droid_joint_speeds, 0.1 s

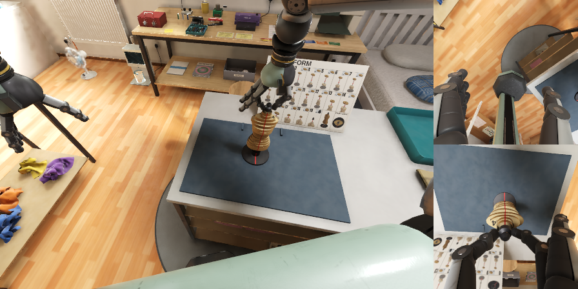R joints 129 38 -130 98 -71 29 69, 527 -266 282, 0 2 -100, 24 97 2, 19, tips 0 -20 144, 23 88 141, 0 16 147, -23 84 143. L joints 139 46 -134 101 -79 30 -112, 496 344 331, 1 1 -100, 40 -92 0, 126, tips 0 76 145, 23 -74 147, 0 -74 147, -23 -74 147. Torso joints 735. Base. Camera 99 -14 678, 60 -11 -79, -19 -98 0

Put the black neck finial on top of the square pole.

[-0.02, 0.02, 0.00, 0.02, 0.02, -0.04, 0.01, 0.97, 0.000, 0.000, 0.000, 0.000, 0.000, 0.000, 0.000, 0.000, 0.000, 0.000, 0.000, 0.000, 0.00, 0.00, 0.00, 0.00, 0.00, 0.00, 0.00, 0.00, 0.000, 0.000, 0.000, 0.000, 0.000, 0.000, 0.000, 0.000, 0.000, 0.000, 0.000, 0.000, 0.000, 0.000, 0.000, 0.00]
